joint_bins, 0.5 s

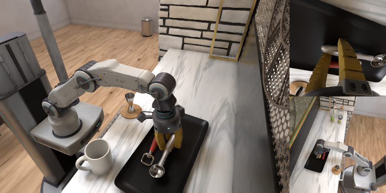R joints 3 44 47 81 -28, 620 -28 947, 15 -1 -99, 43 -90 7, 37. Torso joints 342. Camera 712 -431 1489, -32 71 -62, 92 39 -3

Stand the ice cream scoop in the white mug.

136 89 148 113 181 48 128
